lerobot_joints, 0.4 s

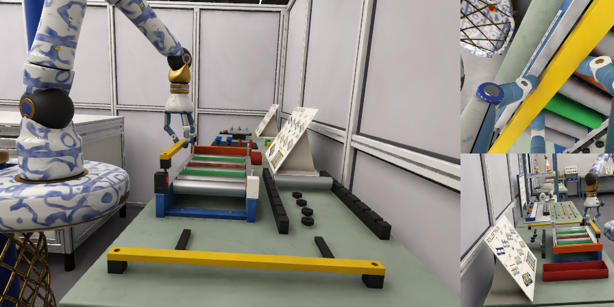R joints 15 11 57 123 -11 51 47, 339 211 150, 0 1 -100, 100 1 0, 57, tips 0 -6 146, 44 27 147, -44 27 147. Torso joints 548. Base. Camera 535 -666 286, -3 98 -19, 100 4 4
{"j1.pos": 15.3, "j2.pos": 11.1, "j3.pos": 56.7, "j4.pos": 122.9, "j5.pos": -11.5, "j6.pos": 51.0, "j7.pos": 47.5, "grip.pos": 40, "thumb_x.pos": 0.0, "thumb_y.pos": -6.4, "thumb_z.pos": 146.4, "index_x.pos": 44.2, "index_y.pos": 26.7, "index_z.pos": 146.8, "middle_x.pos": -43.7, "middle_y.pos": 26.6, "middle_z.pos": 147.2, "t1.pos": 547.5, "forward.pos": 0.0, "left.pos": 0.0, "turn_left.pos": 0.0}

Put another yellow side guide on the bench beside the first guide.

{"j1.pos": 15.1, "j2.pos": 11.1, "j3.pos": 56.4, "j4.pos": 123.1, "j5.pos": -11.6, "j6.pos": 50.7, "j7.pos": 47.6, "grip.pos": 30, "thumb_x.pos": 0.0, "thumb_y.pos": 4.8, "thumb_z.pos": 140.8, "index_x.pos": 40.2, "index_y.pos": 17.4, "index_z.pos": 146.3, "middle_x.pos": -41.4, "middle_y.pos": 19.0, "middle_z.pos": 146.9, "t1.pos": 572.5, "forward.pos": 0.0, "left.pos": 0.0, "turn_left.pos": 0.0}
